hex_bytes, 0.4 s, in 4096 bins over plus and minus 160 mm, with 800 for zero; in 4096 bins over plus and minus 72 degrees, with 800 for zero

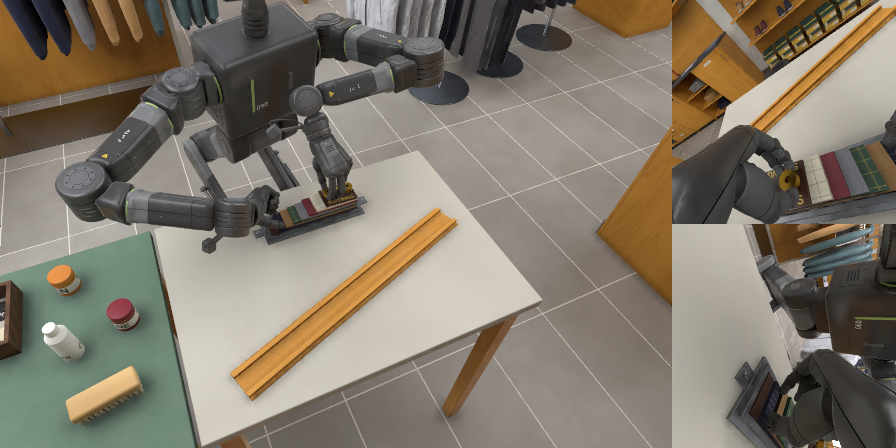R -147 837 728, 57 79 24, -40 0 92, 14, tips 15 26 124, 15 67 125, 7 44 74, -10 40 66, -22 39 60. L -19 795 779, 0 100 0, -60 0 80, 18, tips 14 -28 124, 24 -61 125, 7 -61 125, -10 -43 56, -22 -42 51. Base. Camera 872, 0 76 65, 100 0 0

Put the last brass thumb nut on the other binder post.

82280282D800800800DA18008008008008008008008008008008008008008008007FC8068098017FE8AAF938077F27F8800800800800800800800800800800800800800800800
